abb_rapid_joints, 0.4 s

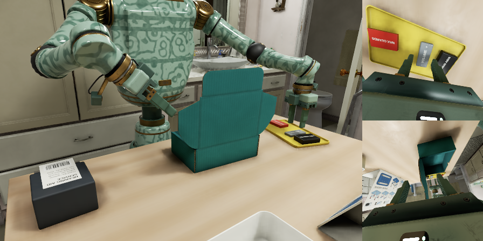R joints 50 38 -33 78 124 -102 -33, 537 -205 209, 5 71 -70, -100 6 -1, 70. L joints 48 41 -45 68 89 -104 -53, 516 385 55, -1 0 -100, 99 -17 -1, 47. Torso joints 388. Base. Camera 1047 -460 372, -81 49 -33, 51 86 0
T_ROB_R: MoveAbsJ [50.0,37.7,-33.1,78.4,124.1,-102.4,-33.5], vmax, fine, tool0;
T_ROB_R: g_MoveTo 70.1;
T_ROB_L: MoveAbsJ [47.7,41.5,-44.9,68.3,88.6,-104.1,-52.7], vmax, fine, tool0;
T_ROB_L: g_MoveTo 46.5;
Set_torso [387.6];
Set_base [0.0,0.0,0.0];

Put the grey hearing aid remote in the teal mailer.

T_ROB_L: MoveAbsJ [46.3,39.2,-45.3,64.6,85.0,-99.4,-55.9], vmax, fine, tool0;
